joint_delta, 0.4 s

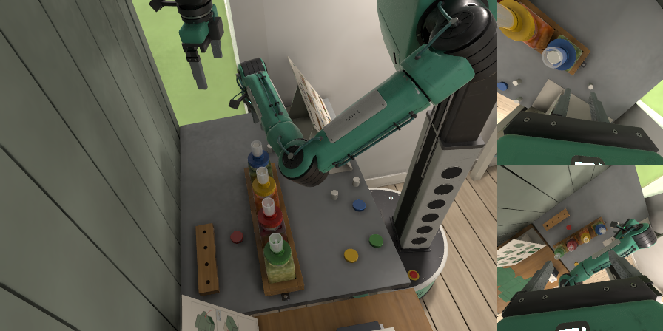R joints 120 -14 -110 56 129 -86 75, 594 186 613, 0 0 -100, -20 -98 0, 110. L joints 53 12 -74 92 54 -97 -73, 520 -28 236, -1 0 -100, 57 -82 -1, 36. Torso joints 887. Base. Camera 430 874 1062, 11 -65 -75, -99 -2 -13

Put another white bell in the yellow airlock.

R500499500499500500500500 L482404427369465585369500 B500500500
